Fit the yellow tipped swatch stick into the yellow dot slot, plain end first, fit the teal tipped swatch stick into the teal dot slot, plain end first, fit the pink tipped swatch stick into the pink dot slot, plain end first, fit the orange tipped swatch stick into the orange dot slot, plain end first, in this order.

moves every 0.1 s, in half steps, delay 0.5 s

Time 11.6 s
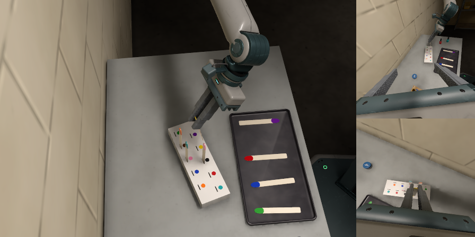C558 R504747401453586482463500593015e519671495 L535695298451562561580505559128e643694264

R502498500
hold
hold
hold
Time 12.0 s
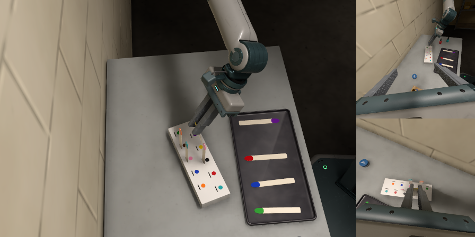C558 R504751401453586481463500593015e519672494 L535695298451562561580505559128e643694264

R502492500498500508500
R502488500494500516500
R504488500491500524500
R506492500491500524500
R504498500494500518500
R504504500
R502506500
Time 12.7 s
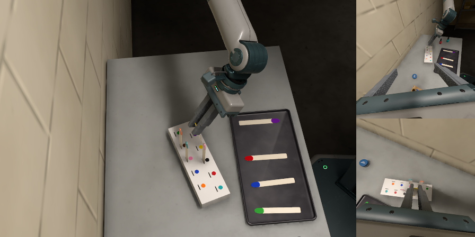C558 R503750401450584480463500593015e519673495 L535695297451562561580505559128e643694264

hold
hold
hold
hold
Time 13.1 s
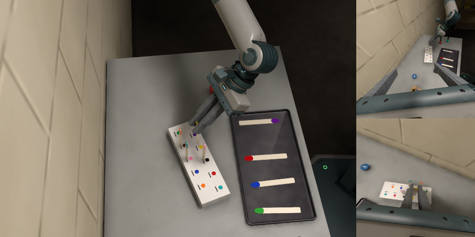C558 R504750401442578477463500593015e520675495 L536695298451562561580505559128e643694264

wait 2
R502500500
R502502498
R502506498
R502508498
R502510500
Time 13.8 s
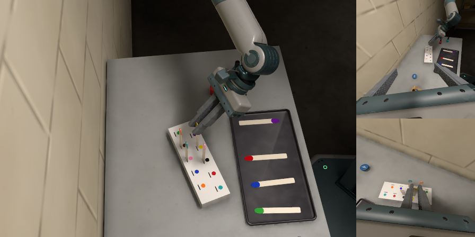C558 R504751401441578477463500593015e520675495 L535695298451562561580505559128e643694264

R502510500
R504512500
R504512500
R504512500
R502510500
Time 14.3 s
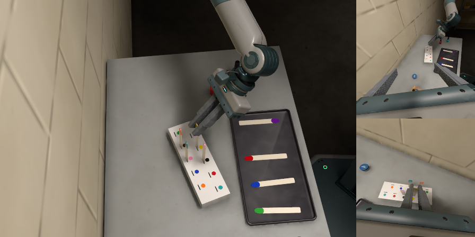C558 R504752401441578477463500593015e520676494 L535695298451562561580505559128e643694264

R504510500
R504512500
R504512500
R502512500
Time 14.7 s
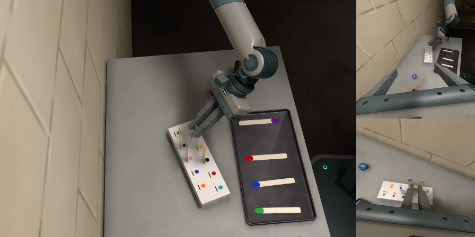C558 R504755401441578477463500593015e519677494 L535695298451562561580505559128e643694264

R502512500
R502510500
R504510500
R504508500
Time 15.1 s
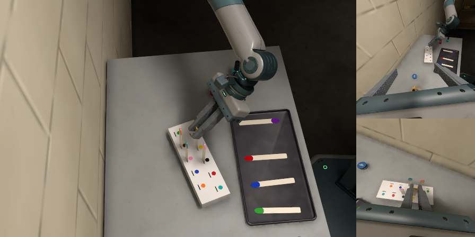C558 R504757401441577477463500593015e519678493 L535695298451562561580505559128e643694264

hold
hold
hold
R502498500500500500515
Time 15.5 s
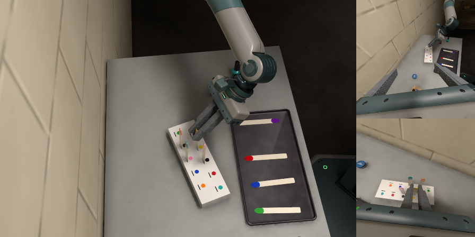C558 R503759401441578477463500593015e519679493 L535695298451562561580505559128e643694264

hold
hold
hold
hold
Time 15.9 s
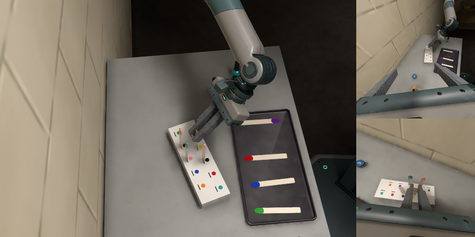C558 R504760401441578477463500593015e519680493 L535695298451562561580505559128e643694264

hold
R508484502
R512468502
R518444504
R520432505500500502500e500472508
R514432496
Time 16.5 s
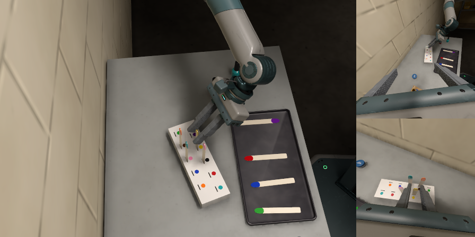C558 R503760401441578477463500593030e519679493 L535695298451562561580505559128e643694264

R502444488
R485464472
R471480459
R467498457500500502500
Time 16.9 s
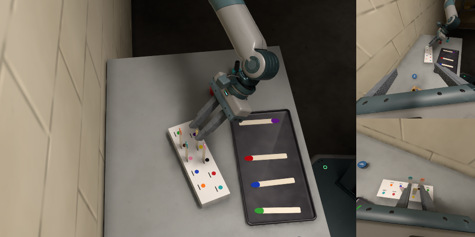C558 R506751401441577476463500593030e520677495 L535695298451562561580505559128e643694264

R471508463
R483514480
R492512490
R498508498
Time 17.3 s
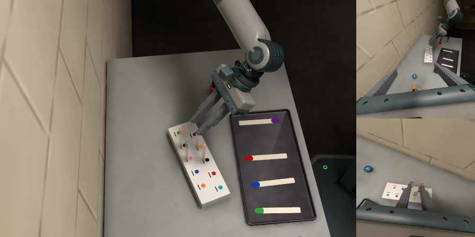C558 R504746398441577477463500593030e518674492 L536695298451562561580505559128e643694264

hold
hold
hold
hold
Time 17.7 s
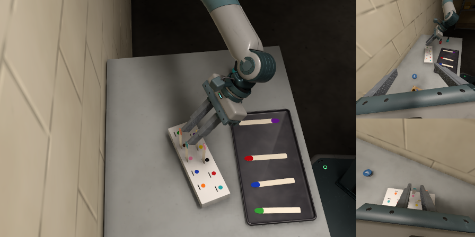C558 R499748393440577477463500593030e516676488 L535695298451562561580505559128e643694264

R504498500
hold
hold
R500508500
R498522498
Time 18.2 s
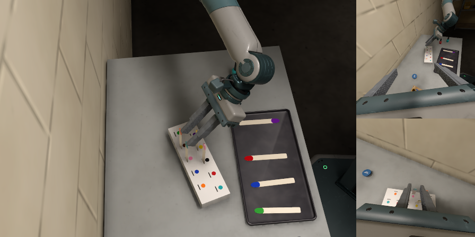C558 R499749393440577476463500593030e516676488 L535695298451562561580505559128e643694264

R492538496
R490548494
R488548494e494516484
R492540496
R494524498
hold
R502502500
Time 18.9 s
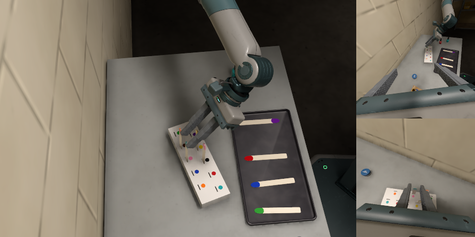C558 R498754392440577477463500593030e516679486 L535695298451562561580505559128e643694264

hold
R502500500500500500470
R502498500
hold
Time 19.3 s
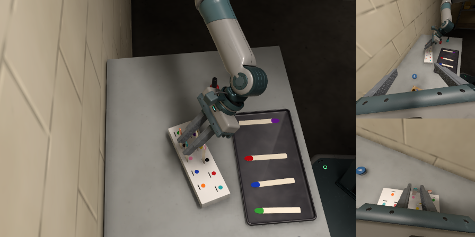C558 R496760392440577476463500593030e516680485 L535695298451562561580505559128e643694264

hold
hold
hold
R504484500
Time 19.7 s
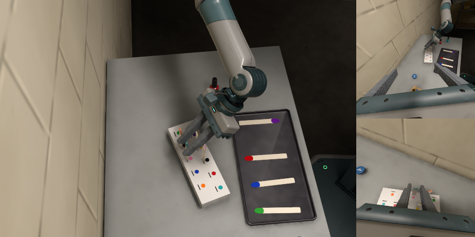C558 R496760392440577476463500593015e516680485 L536695298451562561580505559128e643694264

R504470500
R504456500
R504448498
R506446490
R511448478
R519458456500500498500e477488451
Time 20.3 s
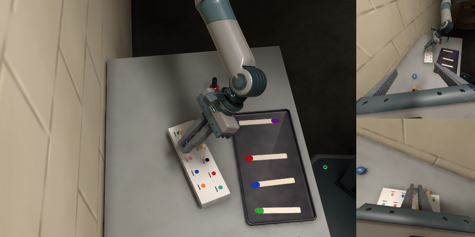C558 R496758392440577476463500593015e516680485 L535695298451562561580505559128e643694264

R532472437
R548484421
R566494418502502498500
R578500422
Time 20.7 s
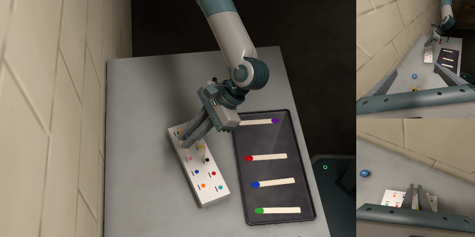C558 R497749390440577476463500593015e515677486 L536695298451562561580505559128e643694264

R582504434e479530383
R567510454e488524408
R549516471
R526516487500500498500
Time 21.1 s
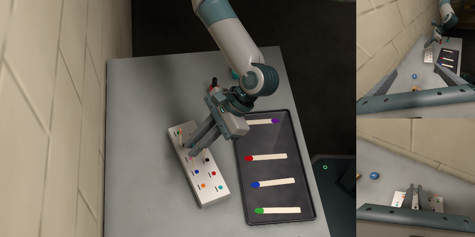C558 R505747377441578477463500593015e510678471 L535695297451562561580505559128e643694264

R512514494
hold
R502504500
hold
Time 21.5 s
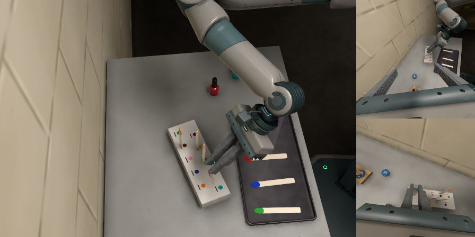C558 R516749369442578477464500593015e508683454 L536695297451562561580505559128e643694264

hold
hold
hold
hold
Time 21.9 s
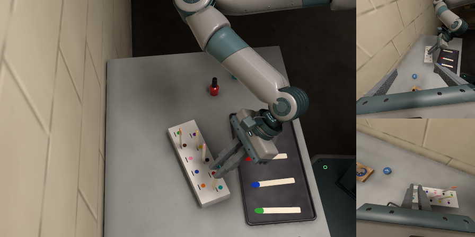C558 R516750369442578477464500593015e508684453 L536695298451562561580505559128e643694264

R502494502502498494500
R504492502504498488500
R502492502506500484500
R500496500506500482500
R500502500
R500506500
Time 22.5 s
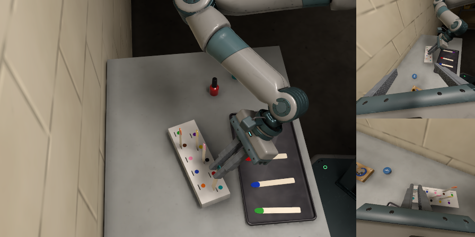C558 R516751369444579477463500593015e508684453 L536695297451562561580505559128e643694264

R504506500
R502504500
hold
hold
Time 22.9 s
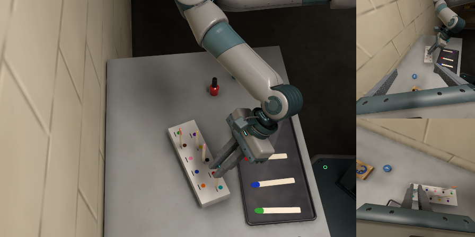C558 R516750369451585480463500593015e508681455 L536695297451562561580505559128e643694264

hold
hold
hold
R504500500
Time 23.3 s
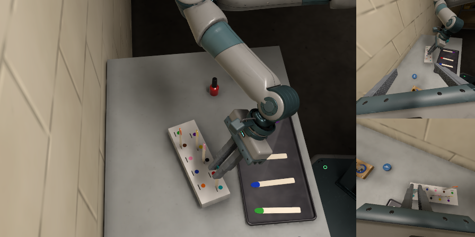C558 R516751369451585480463500593015e508682455 L536695297451562561580505559128e643694264

R506502500
R506504500
R506508500
R504510500
R504512500
R502510500
R502510500
R502510502
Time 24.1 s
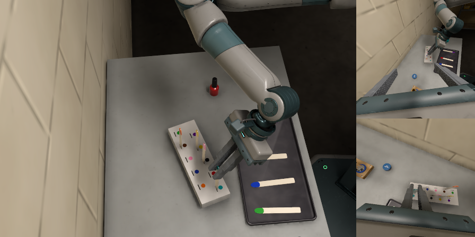C558 R517752369451585480463500593015e508682455 L536695297451562561580505559128e643694264

R502512502
R504512500
R504512500
R504510500
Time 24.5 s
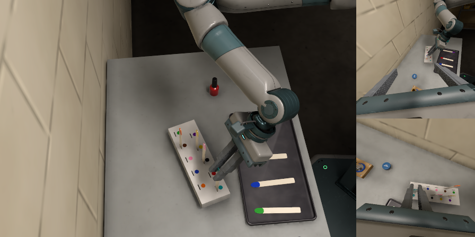C558 R517754369451585480463500593015e508684455 L536695297451562561580505559128e643694264

R502510500
R502510500e500500494
R502512500
R502510500
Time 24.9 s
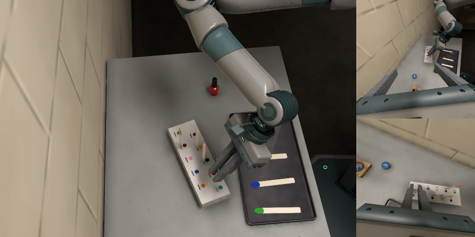C558 R517757369451585480463500593015e508685455 L536695297451562561580505559128e643694264

R502508500
R502504502
hold
hold
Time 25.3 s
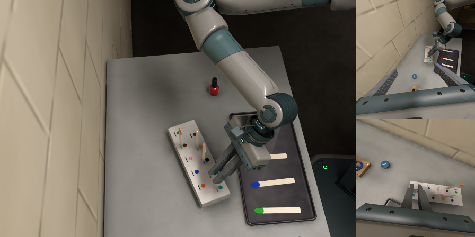C558 R517759369451585480463500593015e508686454 L536695297451562561580505559128e643694264

hold
R502498500500500500515
hold
hold
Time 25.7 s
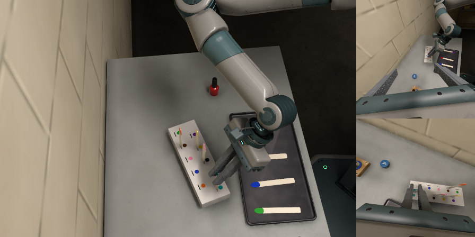C558 R516761369451585480463500593015e509686454 L536695297451562561580505559128e643694264

hold
R504498500
hold
hold
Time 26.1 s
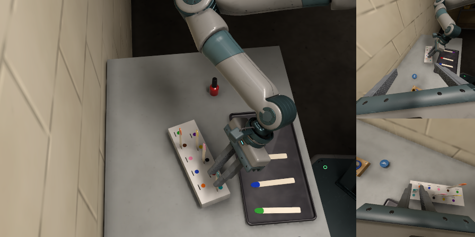C558 R516761369451585480463500593030e509686455 L536695297451562561580505559128e643694264

R506484502
R510468502
R514446506
R516434510
R511434520
R503444534e499464528
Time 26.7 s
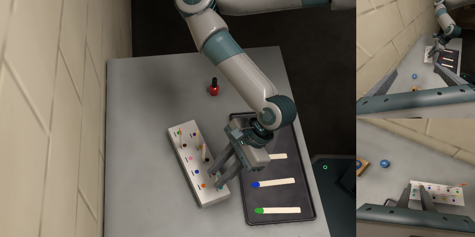C558 R517760369451585480463500593030e509686454 L536695297451562561580505559128e643694264

R491460554e505464556
R480474571
R474488583
R470498585
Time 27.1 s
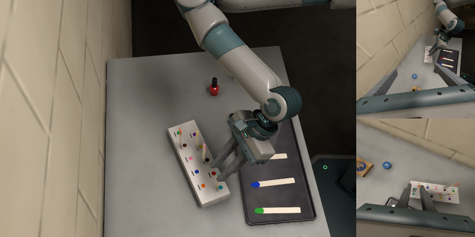C558 R519751370451585480463501593030e508682456 L536695297451562561580505559128e643694264

R474506571
R479512551
R487514526
R494512508
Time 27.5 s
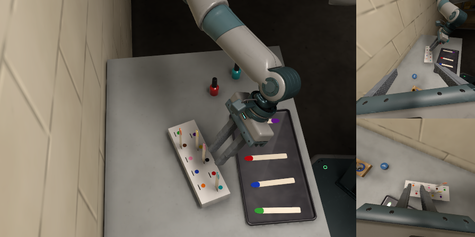C558 R516745381451585480463500593030e510677469 L536695297451562561580505559128e643694264

R500508502
R502504500
hold
R502498500500500502500
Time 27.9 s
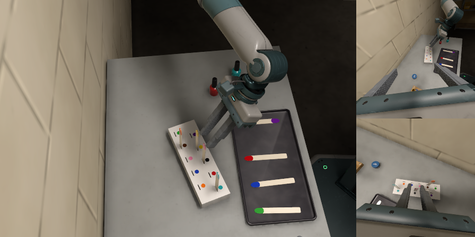C558 R511748391451585480463501593030e514676482 L536695298451562561580505559128e643694264

hold
hold
hold
hold
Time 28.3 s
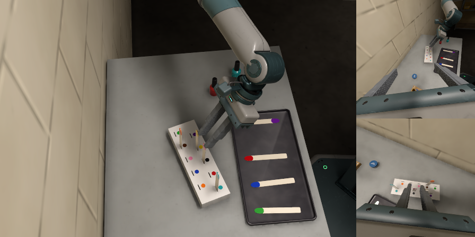C558 R511749391451585480463500593030e514676483 L535695297451562561580505559128e643694264

R502508500
R500522498500500502500
R496540496
R494550496e498522486
R492550496500500502500e496516486
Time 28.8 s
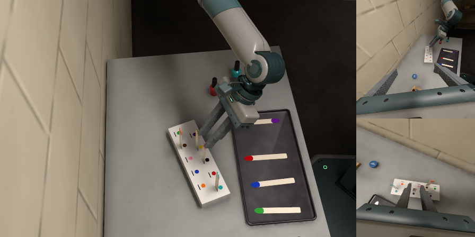C558 R511749391451585480463500593030e514676482 L535695298451562561580505559128e643694264

R494540496
R496526496
hold
hold
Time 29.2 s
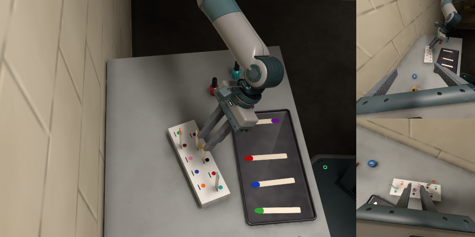C558 R510754391450584480463500593030e514679481 L536695298451562561580505559128e643694264

hold
R502498500500500500470
hold
hold
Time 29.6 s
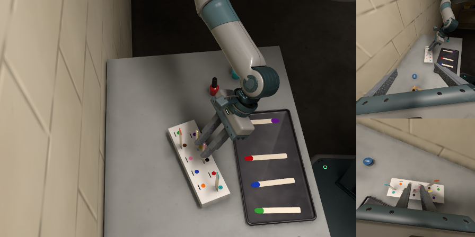C558 R508760390450584480463500593030e514681480 L535695298451562561580505559128e643694264

hold
hold
hold
R504486500
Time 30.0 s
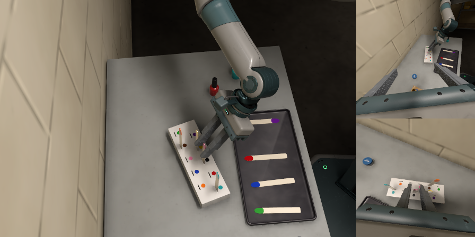C558 R508761390450584480463500593015e514681480 L535695298451562561580505559128e643694264

R504474500
R504462500
R502458500
R500454502500500498500
R494450502
R482456502
R470464503500500498500
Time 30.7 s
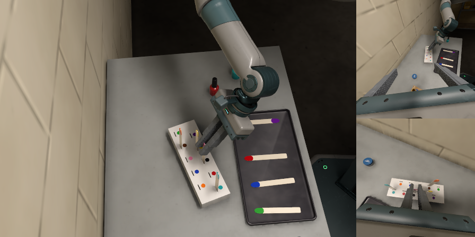C558 R508758390450584480463500593015e514680480 L535695298451562561580505559128e643694264

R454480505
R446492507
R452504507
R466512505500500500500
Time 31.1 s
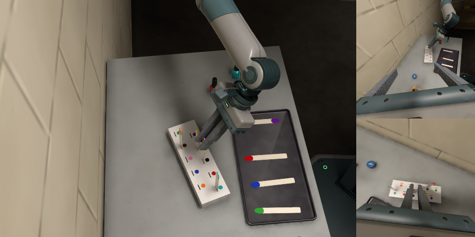C558 R507750390450585480463500593015e514676483 L535695298451562561580505559128e643694264

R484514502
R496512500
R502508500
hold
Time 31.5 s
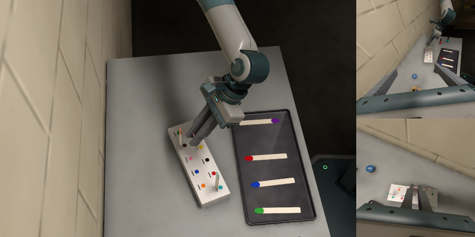C558 R498748391451585480463500593015e515674486 L535695298451562561580505559128e643694264

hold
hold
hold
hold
